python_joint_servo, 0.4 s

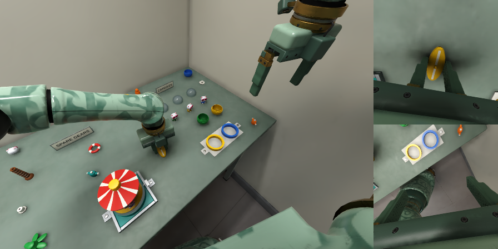R joints 146 72 -108 123 161 -129 98, 383 -326 291, 0 0 -100, 0 -100 0, 110. L joints 105 0 -118 82 119 -74 107, 480 -32 14, -1 -1 -100, 13 -99 0, 29. Torso joints 247. Base. Head -20 50. Camera 178 -27 496, 60 -22 -77, -34 -94 0
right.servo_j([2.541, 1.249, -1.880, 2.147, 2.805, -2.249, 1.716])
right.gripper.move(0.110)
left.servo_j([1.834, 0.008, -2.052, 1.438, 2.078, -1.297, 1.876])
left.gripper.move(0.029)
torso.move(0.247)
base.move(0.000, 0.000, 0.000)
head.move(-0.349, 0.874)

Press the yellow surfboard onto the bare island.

left.servo_j([1.939, 0.034, -2.003, 1.493, 2.182, -1.372, 1.899])
left.gripper.move(0.000)
